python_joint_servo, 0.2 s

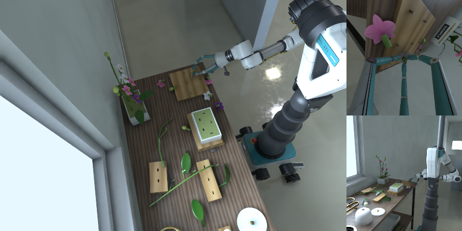R joints -40 24 0 133 -18 -44 40, 409 -377 48, 80 -19 -56, 57 -4 82, 23, tips 0 -18 199, 15 9 199, -15 8 200. Torso joints 404. Base. Camera 575 429 1079, 1 -48 -88, -98 18 -10
arm.servo_j([-0.702, 0.415, -0.001, 2.326, -0.320, -0.762, 0.694])
arm.gripper.move(0.023)
arm.move_thumb(0.000, -0.018, 0.199)
arm.move_index(0.015, 0.009, 0.199)
arm.move_middle(-0.015, 0.008, 0.200)
torso.move(0.404)
base.move(0.000, 0.000, 0.000)

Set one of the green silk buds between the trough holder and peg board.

arm.servo_j([-0.710, 0.414, 0.000, 2.335, -0.322, -0.764, 0.693])
arm.gripper.move(0.024)
arm.move_index(0.016, 0.010, 0.199)
arm.move_middle(-0.016, 0.009, 0.200)
